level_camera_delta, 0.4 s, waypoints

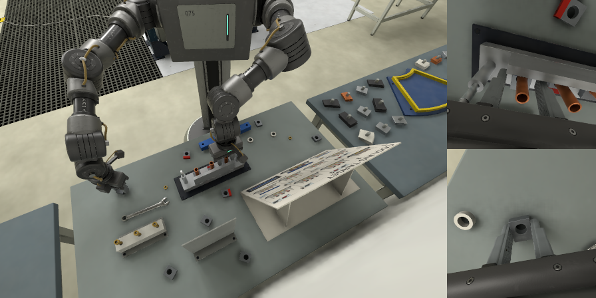R -400 725 278, 0 100 0, 98 0 -18, 27. L 2 680 373, 0 100 0, -90 0 -44, 42. Base. Camera 741, -1 85 53, 100 1 0

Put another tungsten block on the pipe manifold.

R509422505502456501473 L503418501500500500500
